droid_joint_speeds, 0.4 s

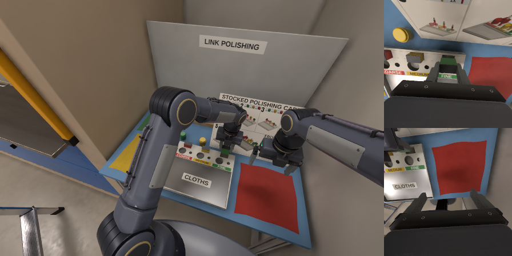R joints -38 17 -22 106 -14 64 24, 400 -141 223, 1 0 -100, 0 -100 0, 110. L joints -25 54 -4 77 -18 58 34, 531 14 93, 0 0 -100, 1 -100 0, 39. Torso joints 524. Base. Camera 49 25 718, 65 22 -73, 32 -95 0

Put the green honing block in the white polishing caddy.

[0.00, 0.00, 0.00, 0.00, 0.00, 0.00, 0.00, 0.00, 0.01, 0.06, -0.01, 0.01, -0.01, -0.08, 0.01, 0.73, 0.000, 0.000, 0.000, 0.000]
